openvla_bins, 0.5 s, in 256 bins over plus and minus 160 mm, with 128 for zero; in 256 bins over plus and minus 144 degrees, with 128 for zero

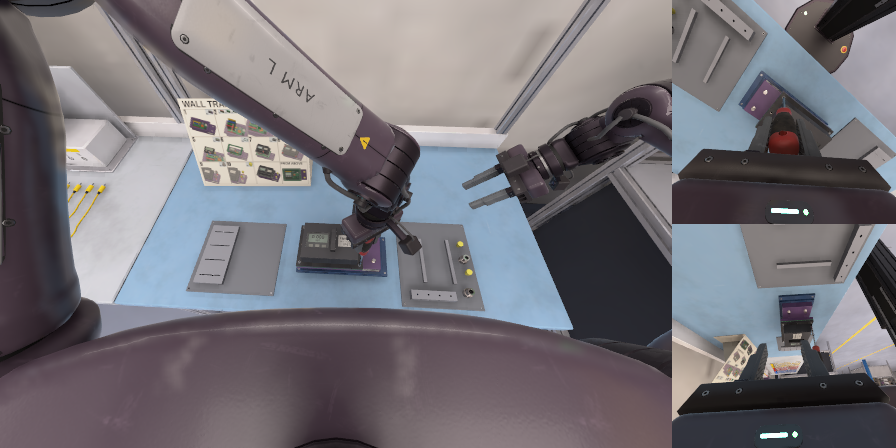R 324 -71 533, -67 37 65, 0 87 -50, 48. L 68 43 516, 0 49 87, -86 44 -25, 33. Base. Head 0 60. Camera 692, 0 -49 -87

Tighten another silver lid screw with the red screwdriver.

128 128 128 128 128 128 110 128 125 122 128 124 120 0 128 128 128 128 128
